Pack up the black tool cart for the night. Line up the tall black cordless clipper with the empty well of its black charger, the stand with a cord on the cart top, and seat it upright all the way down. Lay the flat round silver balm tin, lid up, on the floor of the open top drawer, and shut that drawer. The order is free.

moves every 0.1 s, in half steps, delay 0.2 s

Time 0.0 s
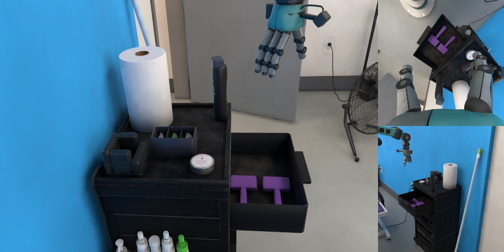C531 R547563421500600500422500438106t500436622i519562623m500562623r481562623

hold
R498504511504496505500t500503500i500496500m500496500r500496500
R494508525508490514500t500507500i500493500m500493500r500493500
R492512535510484521500t500510500i500490500m500490500r500490500
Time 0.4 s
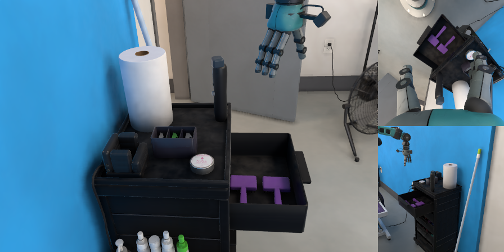C531 R547563422499600500422499437106t500436622i519562623m500562623r481562623

R489516543511480524500t500511499i500490499m500490499r500490499
R489518547513478527500t500510499i500489499m500489499r500489499
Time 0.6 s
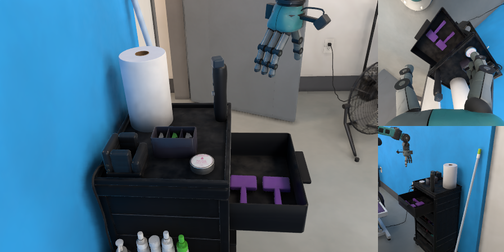C531 R546564425492600503425497434102t500441622i519557624m500557624r481557624

R488518549515478529500t500508500i500489500m500489500r500489500
R489518547513478527500t500506500i500490500m500490500r500490500
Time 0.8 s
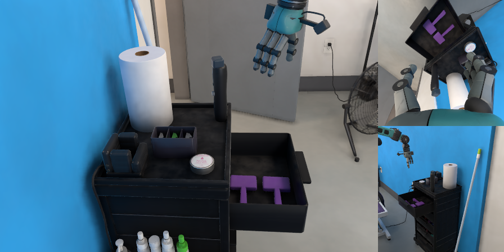C531 R545566430483598507431493428089t500447622i519551623m500551623r481551623

R489520547513478527500t500505500i500494500m500494500r500494500
R489518547513478527500t500506500i500496500m500496500r500496500
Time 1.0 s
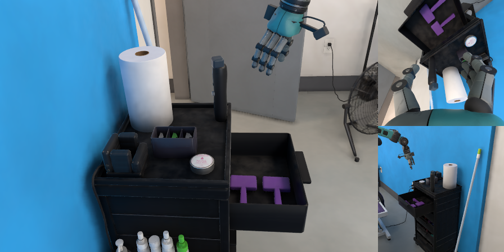C531 R544567434474596510437491423081t500451622i519546623m500546623r481546623

R488518549513478527500t500504500i500499500m500499500r500499500
R488520549513480527500t500506500i500494500m500494500r500494500
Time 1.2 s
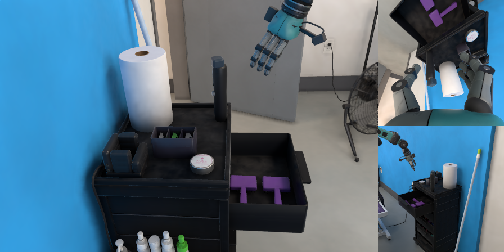C531 R542570441461591512447488416072t500454622i519540623m500540623r481540623

R488520549515480529500t500499499i500499500m500499500r500499500
R489520547513478527500t500502499
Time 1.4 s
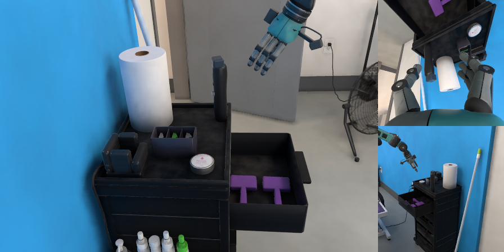C531 R541571445453587513453488413070t500455622i519540623m500540623r481540623

R488520549512478529500t500505500i500499500m500499500r500499500
R487520551512478529500t500503500i500501500m500501500r500501500
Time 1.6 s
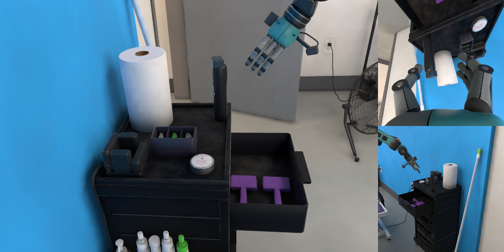C531 R539574451441579513463488408066t500457622i519537623m500537623r481537623

R488520549513478527500
R488522549513478527500
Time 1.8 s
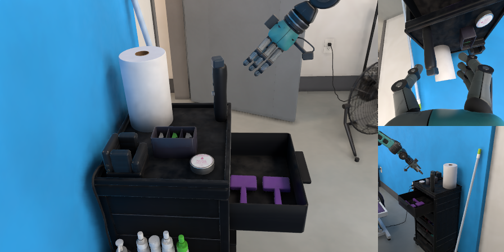C531 R537576457431572512473489404064t500459622i519538623m500538623r481538623

R487520546513478527500
R488516545513482525500
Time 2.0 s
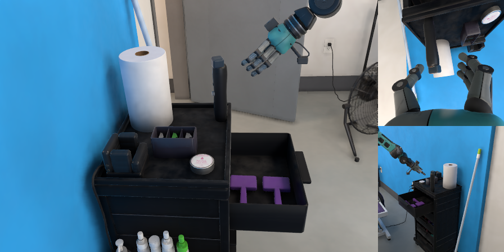C531 R536578461425566510480491402064t500460622i519538623m500538623r481538623

R491514537510486521500
R494510525506490516500
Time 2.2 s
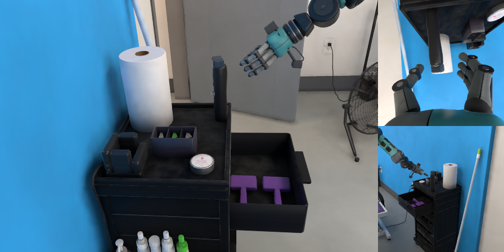C531 R534580468417555506490496401064t500460622i519538623m500538623r481538623

R497506512504494509500
hold
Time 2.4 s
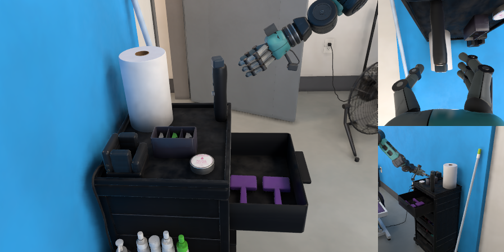C531 R533581471413549504495499400064t500460622i519538623m500538623r481538623

hold
R497502501i500499500m500499500r500499500
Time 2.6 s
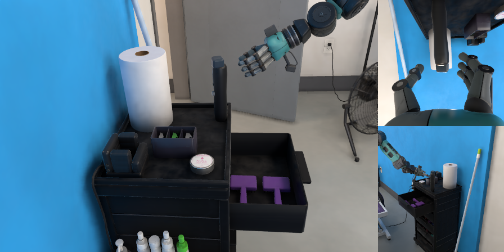C531 R533582472412547503497500400064t500460622i519538623m500538623r481538623

R480512502t500503500i500496500m500496500r500496500
R458522502t500505500i500495500m500495500r500495500
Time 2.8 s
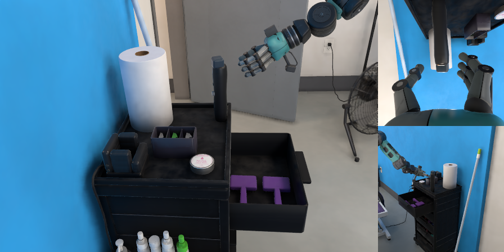C531 R533582472412547503497500400064t500460622i519538623m500538623r481538623

R441532503i500496500m500496500r500496500
R434534503i500496500m500496500r500496500
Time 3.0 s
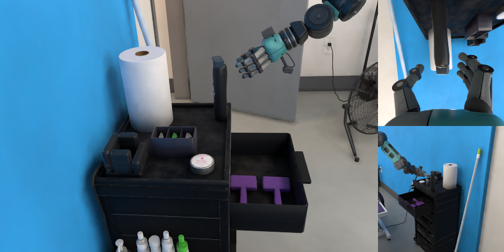C531 R531583472412547502497500400063t500460622i519538623m500538623r481538623

R444528502t500505500i500496500m500496500r500496500
R464518501t500503500i500498500m500498500r500498500
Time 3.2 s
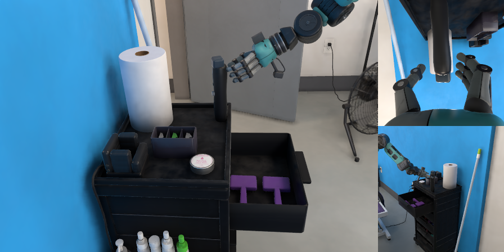C531 R523587473412547502497500400057t500463622i519534623m500534623r481534623

R484510499t500513498i500493499m500493499r500493499
Rt500502500i500499500m500499500r500499500
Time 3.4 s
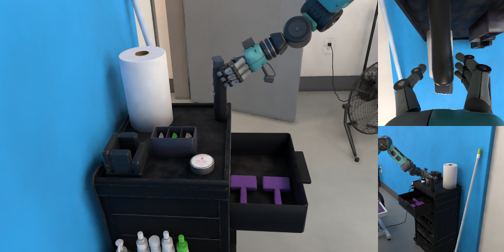C531 R517590473412547502497500400053t500465622i519532623m500532623r481532623

R500500500t500508499i500496500m500496500r500496500
Rt500500501i500499500m500499500r500499500
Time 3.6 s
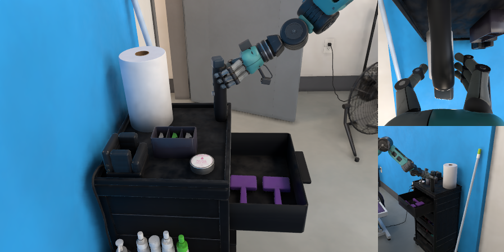C531 R516591473412547502497500400046t500469621i519530623m500530623r481530623

Rt500504500i500495500m500495500r500495500
Rt500504500i500495500m500495500r500495500
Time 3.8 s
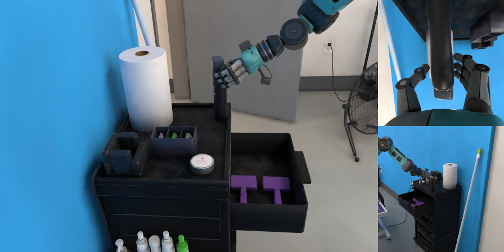C531 R516591473412547503497500400044t500471621i519529623m500529623r481529623

Rt500505500
Rt500499500i500499500m500501500r500495500
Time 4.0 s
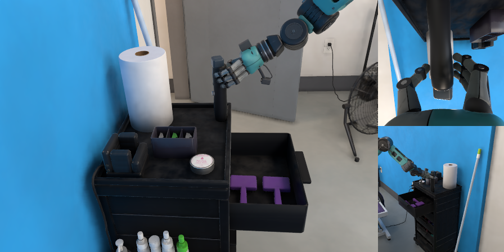C531 R516591473412547503497500400041t500472622i519527623m500528623r481527623

Rt500505499i500498500m500497500r500498500
Rt500518494i500491498m500490498r500492498
Rt500530488i500485496m500484496r500486496
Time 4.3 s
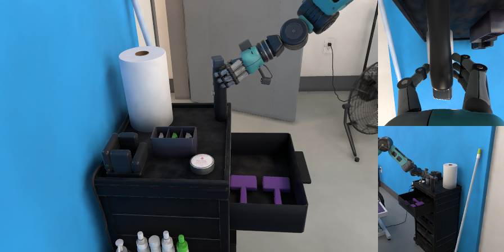C531 R516591473412547503497500400040t500473622i519526623m500527623r481525623

Rt500532486i500483495m500482495r500484495
Ri500482495m500481495r500483495
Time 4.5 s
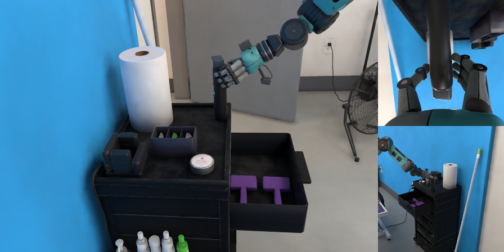C531 R516591473412547503497500400039t500473621i519525623m500527623r481524623

Rr500482495
hold
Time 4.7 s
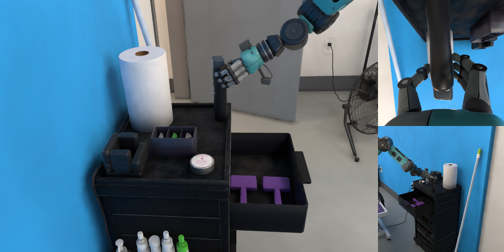C531 R516591473412547503497500400037t500475621i519525623m500527623r481524623

hold
R497476498
